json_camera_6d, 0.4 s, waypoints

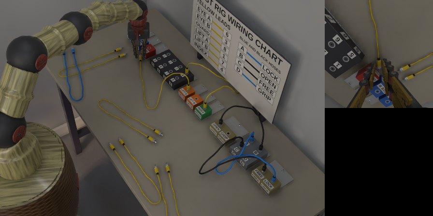R -101 -256 2063, 0 51 86, -100 1 -1, 18. Base. Camera 1502, 1 -63 -78
{"arm": {"position": [-0.101, -0.256, 2.063], "rotation": [0.009, 0.860, -0.511, -1.000, 0.006, -0.008], "gripper": 0.018}, "base": [0.000, 0.000, 0.000]}

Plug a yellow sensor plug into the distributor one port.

{"arm": {"position": [-0.102, -0.230, 2.093], "rotation": [0.016, 0.856, -0.517, -1.000, 0.008, -0.018], "gripper": 0.018}, "base": [0.000, 0.000, 0.000]}
